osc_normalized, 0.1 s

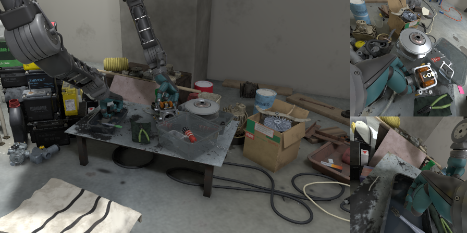R 269 58 17, 1 0 -100, 56 83 0, 0, tips 18 37 106, 19 54 108, 6 44 65, -10 42 57. L 478 66 59, -28 -70 -66, -89 -8 46, 17, tips 16 -24 124, 15 -68 125, 7 -45 64, -10 -43 57. Base. Camera 459 -1126 639, 4 89 -46, 100 -4 2

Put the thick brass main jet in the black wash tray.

[0.000, 0.000, 0.000, 0.000, 0.000, 0.000, 1.00, 0.000, 0.000, 0.000, 0.000, 0.000, 0.000, 0.000, 0.000, 0.000, 0.000, 0.000, 0.000, 0.000, 0.000, 0.000, 0.000, 0.000, 0.000, 0.96, 0.000, 0.000, 0.000, 0.000, 0.000, 0.000, 0.000, 0.000, 0.000, 0.000, 0.000, 0.000, 0.000, 0.000, 0.000]
